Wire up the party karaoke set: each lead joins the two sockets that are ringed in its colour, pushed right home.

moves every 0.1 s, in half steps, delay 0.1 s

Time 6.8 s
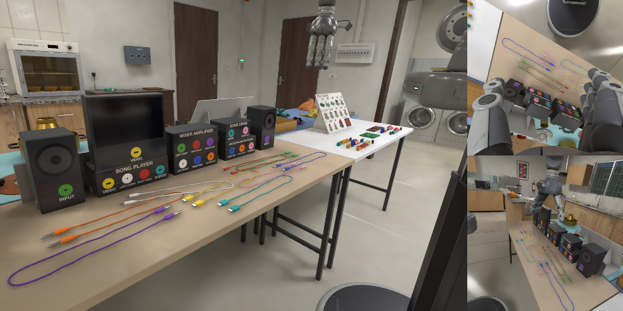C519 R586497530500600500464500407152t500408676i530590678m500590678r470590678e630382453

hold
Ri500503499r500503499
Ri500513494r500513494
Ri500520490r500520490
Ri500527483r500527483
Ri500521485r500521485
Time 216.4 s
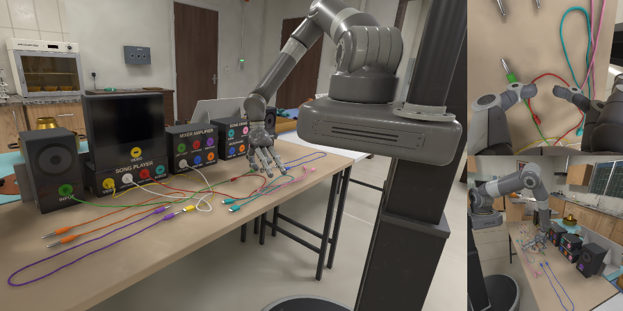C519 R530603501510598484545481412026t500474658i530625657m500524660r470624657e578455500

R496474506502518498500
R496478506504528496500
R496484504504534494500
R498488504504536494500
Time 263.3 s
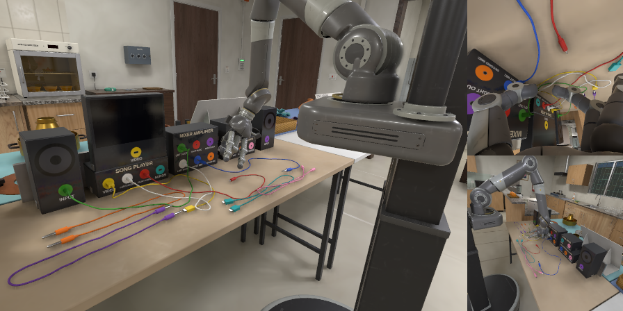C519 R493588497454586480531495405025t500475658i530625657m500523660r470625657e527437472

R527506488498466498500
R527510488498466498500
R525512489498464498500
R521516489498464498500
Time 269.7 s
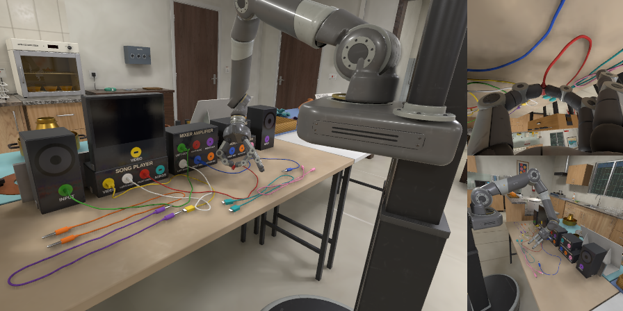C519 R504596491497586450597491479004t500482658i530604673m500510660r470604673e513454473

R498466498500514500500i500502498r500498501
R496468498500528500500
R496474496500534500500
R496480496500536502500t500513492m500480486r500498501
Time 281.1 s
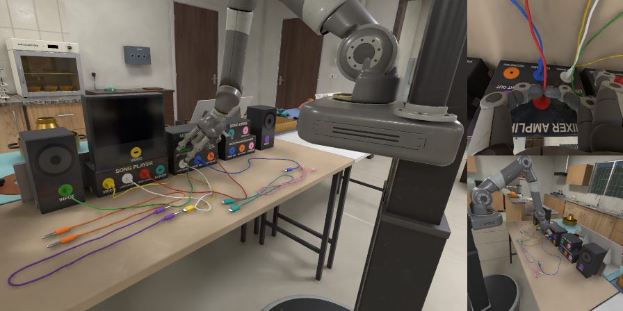C519 R469585509460587530435496424000t500486658i530599675m500507658r470599675e513434454

R485494517
R485496517
R483496519
R481496519
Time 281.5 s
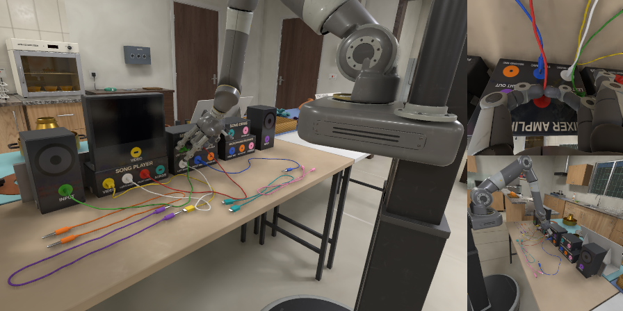C519 R468585509460587529435496424000t500486658i530599675m500508658r470599675e514434455

R477496521
hold
hold
R483496515
R489496511
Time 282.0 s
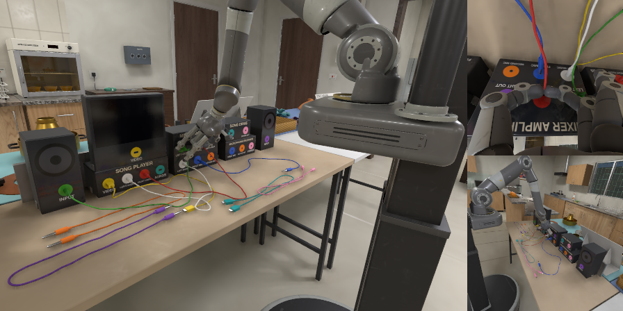C519 R468585510461587530435496424000t500486658i530599675m500508658r470599675e514434455

R496498504500500500500
R500498500
R502500498
R504500498
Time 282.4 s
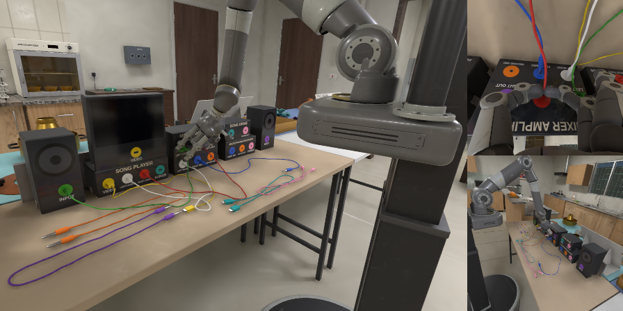C519 R468585509461587530435496424000t500486658i530599675m500507658r470599675e514433455

hold
R504500496
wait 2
R502500498t500520486i500503498m500473479r500502498
R500500500t500508493i500512493m500489491r500512493
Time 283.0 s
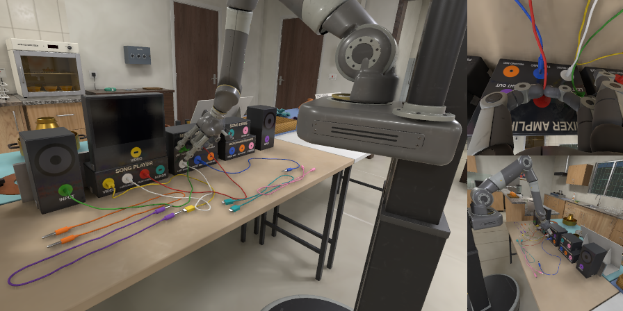C519 R468584509461587530435496424000t500486658i530599675m500507658r470599675e514433455

Rt500493500i500519487m500509500r500516490
R502500498t500487502m500517502r500516489
R506500496t500486502i500512491m500518502r500513490
R508500494t500491500i500510492m500512502r500511491
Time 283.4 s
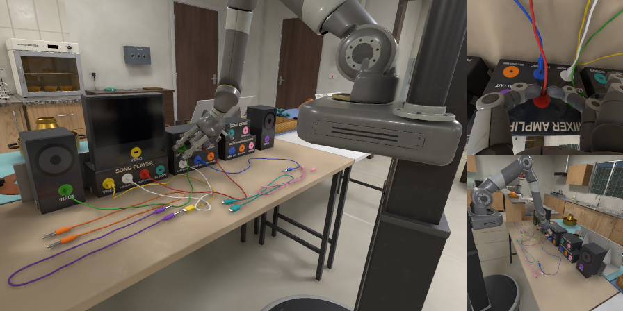C519 R468585509461587529435496424011t500481658i530615665m500515658r470614666e514433455

R511500489t500497499i500506495m500504501
R513502485
R515514485502496504500m500499500
R517530487506494506500
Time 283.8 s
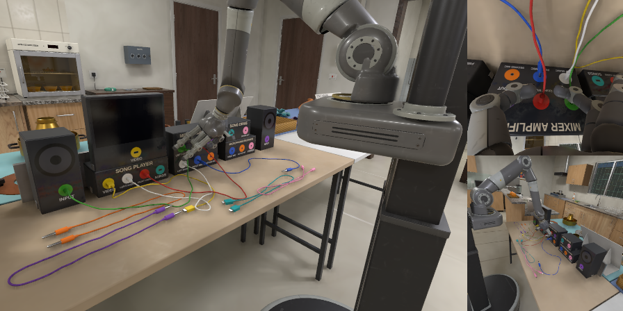C519 R471585507460587530435496424030t500473658i530624657m500526660r470624657e513433453

R514538493506494506500
R508538498504496506500
R504536500502498504500
R502532502
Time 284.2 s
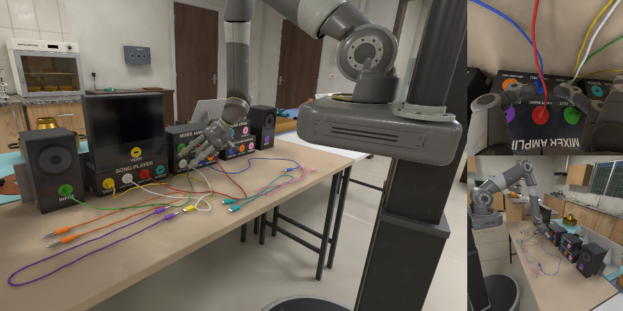C519 R474593505455584531439496421029t500473658i530624657m500525660r470624657e507440453

R500522502
R500514500
R500506500
hold
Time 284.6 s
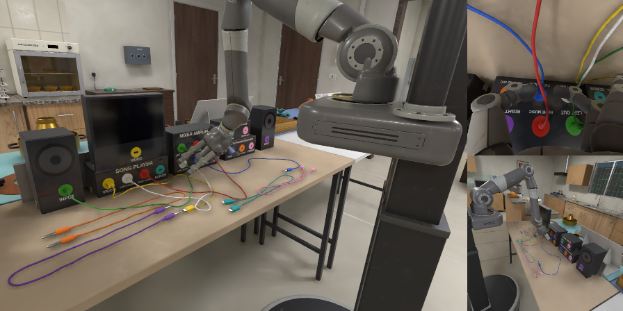C519 R474598505455584531439496421029t500473658i530624657m500525660r470624657e504445455

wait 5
R500502500t500505500m500495500
R498506500
R498512502
R498514502t500503498i500499501m500493497r500498502
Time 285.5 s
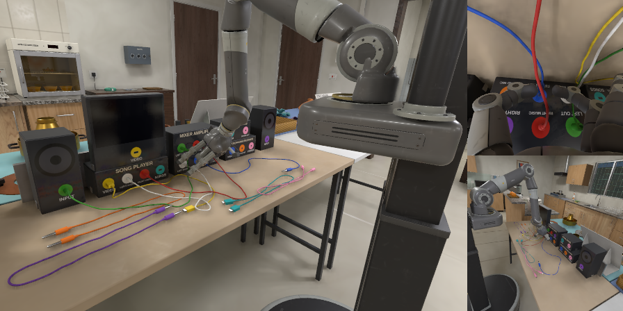C519 R474598505455584531439496421025t500475658i530624657m500523660r470624657e504446455

R498514502t500501500i500500499m500499500r500501500
R498512502t500502498i500499501m500494497r500498501
R500508500t500500501i500501499m500502501r500501499
R500502500500498500500r500502498
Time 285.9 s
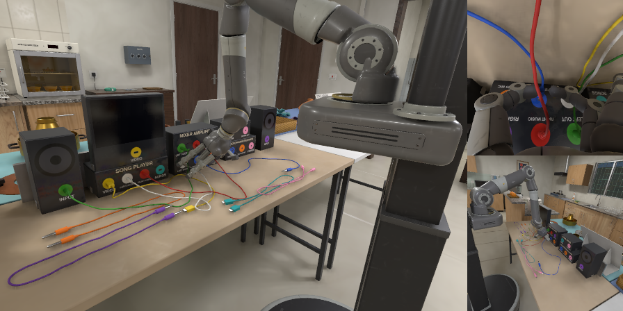C519 R473602506455584531439496421016t500478657i530624658m500517659r470624658e503449456

R500500500
R500500500500500500500i500502498
Rt500505500i500502498m500496500r500502498
R500500500t500506500
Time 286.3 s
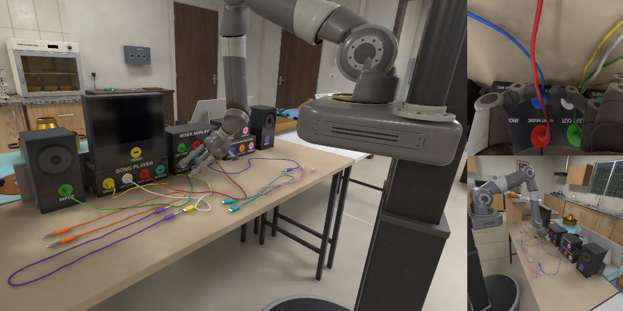C519 R473602506455584531439496421018t500478658i530622659m500519660r470623659e503449456

R498502502t500501500m500495500
R496502502m500495500
R494500502m500495500
R496498504m500495500
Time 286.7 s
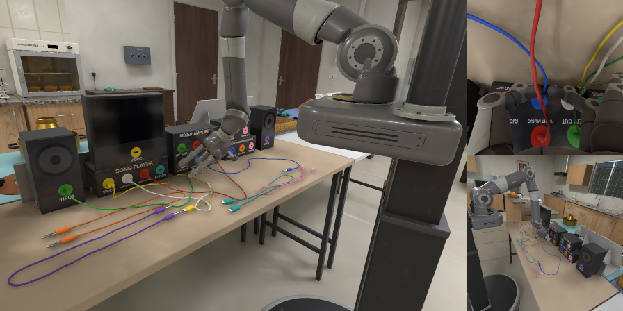C519 R473602506455584531439496421010t500481658i530622660m500514660r470622660e503450457

R498498506m500495500
R498502508t500503499m500498499
R496504506t500512494i500500499m500486491r500500499
R492502504t500519489i500497503m500475481r500497503
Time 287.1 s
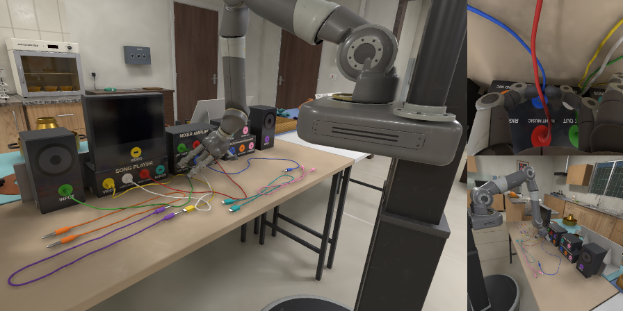C519 R472602507455584531439496421006t500480658i530622660m500510660r470622660e503450457

R488500505t500522486i500494505m500468474r500494505
R486500505i500493505r500493505
R484498507t500522486i500493505m500467474r500493505
R485496511i500494504r500494504
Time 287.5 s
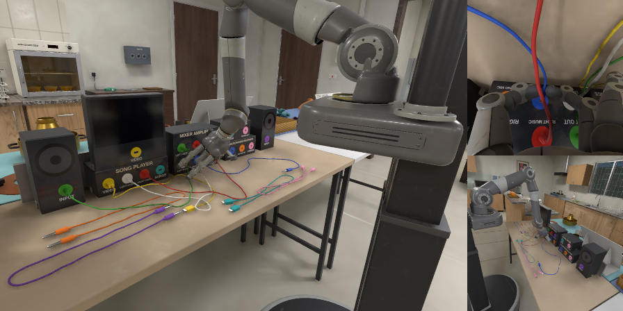C519 R472603507455584531439497421006t500482658i530615665m500510660r470615665e503450457

R485496515i500493505m500467473r500493504
R487500513t500522486i500493505m500468475r500493504
R487498511i500495503m500470477r500493504
R485498511i500501499r500493504
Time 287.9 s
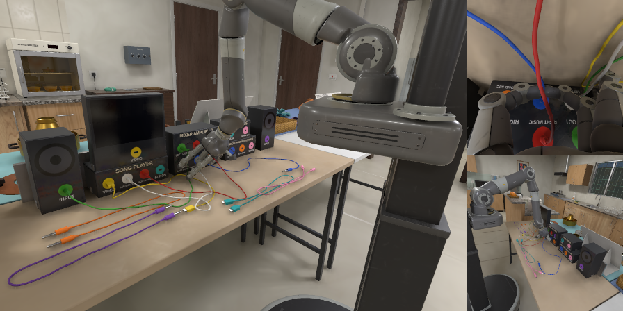C519 R471603509456584531438496421000t500485656i530607671m500507658r470606671e503450457

R483498511
R483496511t500520488r500495502
hold
Ri500505497r500497501
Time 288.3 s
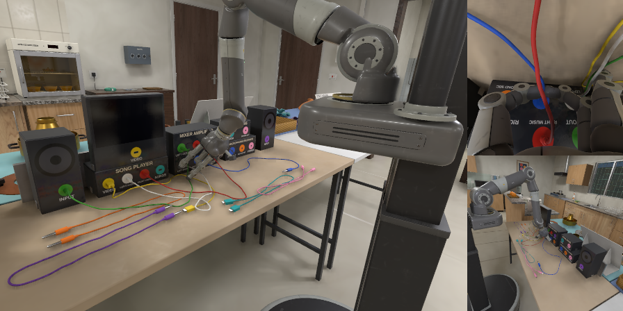C519 R471603509456584531438497422000t500485656i530603673m500507658r470599675e503451457

Rr500497501
hold
hold
hold
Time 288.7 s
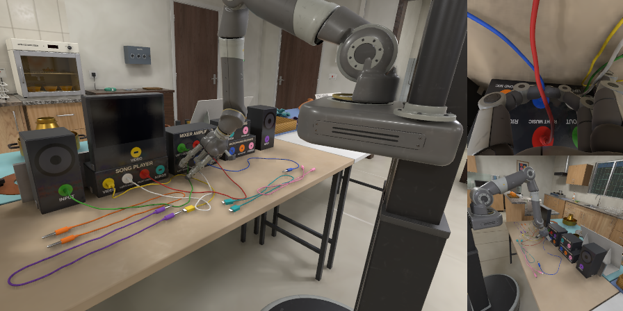C519 R470603509455584532438497422000t500485656i530607671m500507658r470595676e503451457

R496498500
R500498498
R502498494
R504498492
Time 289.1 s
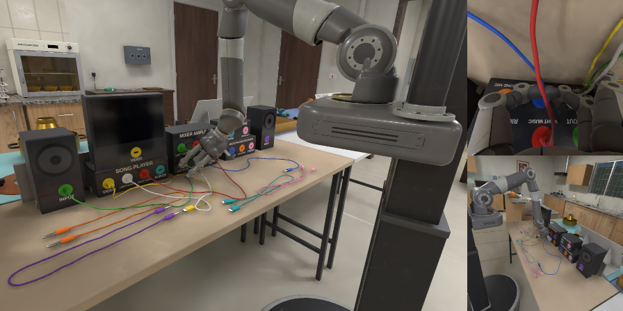C519 R470603510455584531438496421000t500485656i530608671m500507658r470595676e503451458

R506500494
Rt500522487m500469476
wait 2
R502498494
R498498496
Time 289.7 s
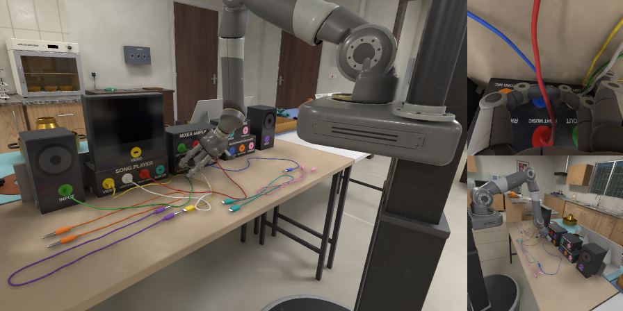C519 R470602510455584531439496421000t500485657i530608671m500507659r470595676e503450458

R500496500
R500496504
R498500506t500522485m500467474
R496500506
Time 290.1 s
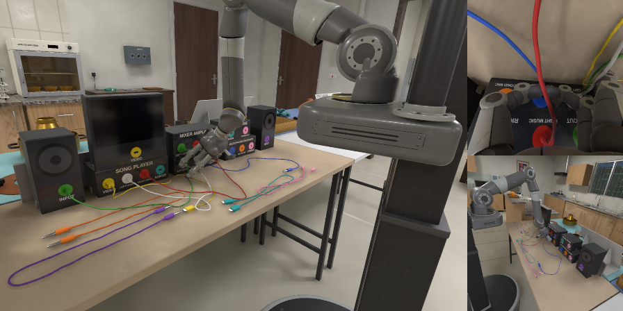C519 R470602510455584531439496421000t500486658i530608671m500508660r470595676e503450458

R494500506
R490500505
R488496505
R486494507
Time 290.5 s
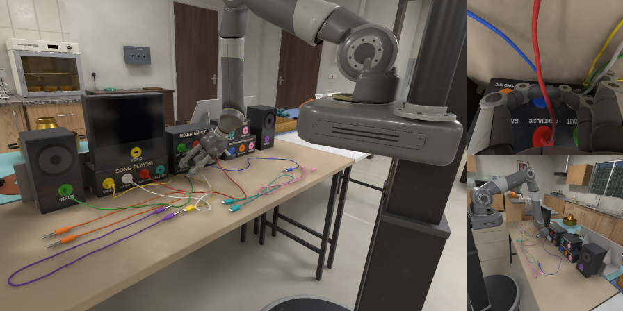C519 R470602510455584531438497421000t500486657i530608671m500508659r470595676e503451458

R487494511
R489494515
R487494517
R485496517
R483494517
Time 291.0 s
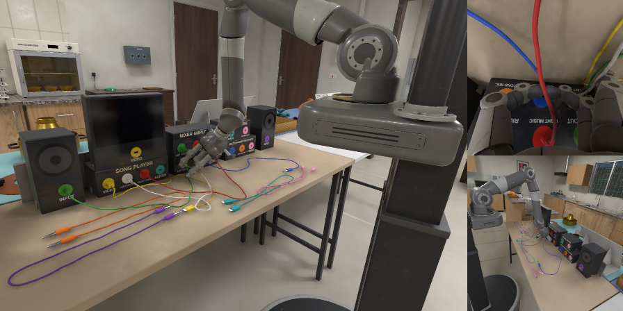C519 R470602510456584531438496421000t500486657i530608671m500508659r470595676e503450458

R481494517
hold
R481494517
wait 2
R487496513
R490496509
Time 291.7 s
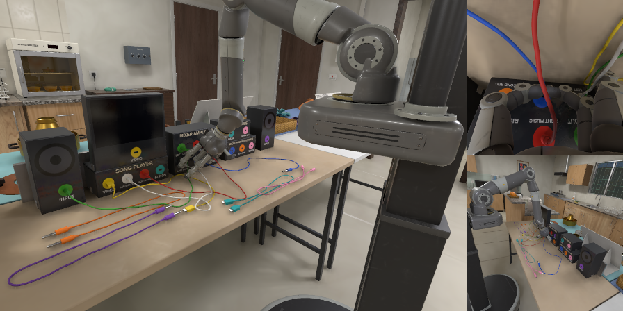C519 R469602510456584531438497422000t500486657i530608671m500508659r470595676e503451458

R494498504
R498500500
hold
hold
R494498502
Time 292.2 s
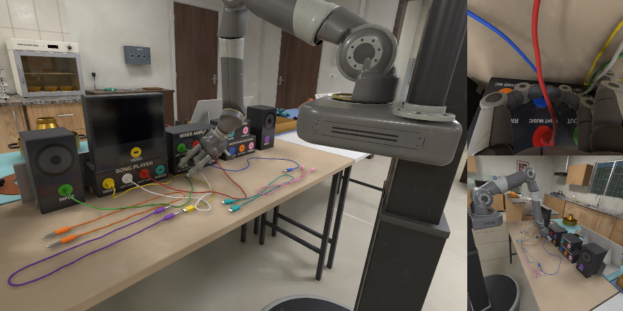C519 R470602510455584531439497421000t500486657i530608671m500508659r470595676e503451458

R492496502
R492494506
R495494510
R495496514
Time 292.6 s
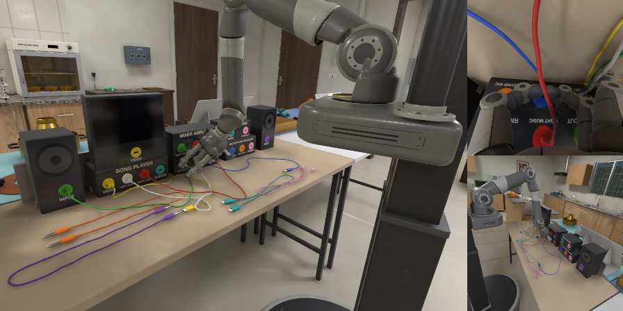C519 R469602510455584531439496421000t500486657i530608671m500508659r470595676e503450458

R493500514
R489500513
R485498511
R483496511
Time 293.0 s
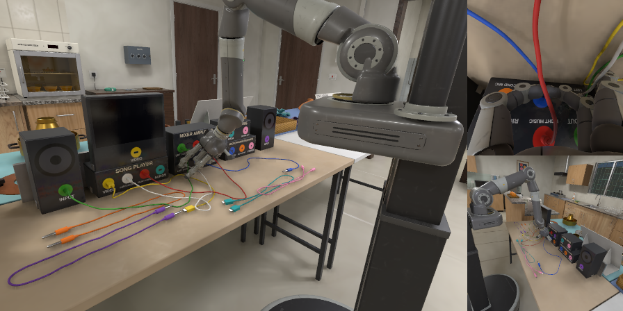C519 R469602510455584531438497421000t500486657i530608671m500508659r470595676e503451458

R483492513
R483490517
R485490521
R483492523
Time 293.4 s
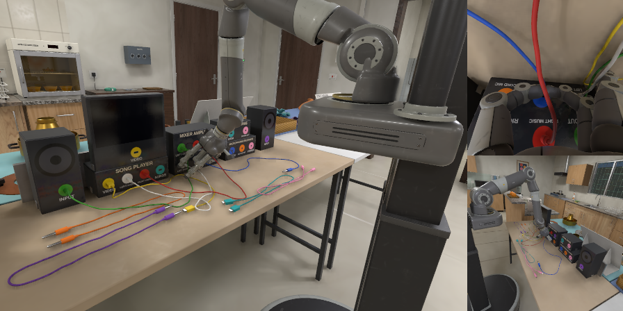C519 R469602510456584531438497422000t500486657i530608671m500508659r470595676e503451458

R481494525
R479494523
R477492523
hold
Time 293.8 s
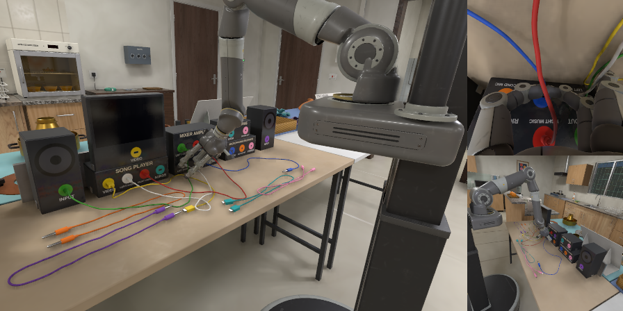C519 R469602511456584531438497422000t500486657i530608671m500508659r470595676e503451458

R477492523
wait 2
R483494517
R489496511500498500500
R496498506
R500500500500498500500
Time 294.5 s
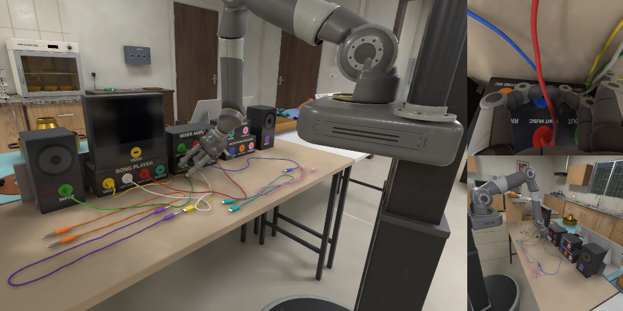C519 R469602511456584532438497422000t500486657i530608671m500508659r470595676e502451458

R502500498
R504500498
hold
hold
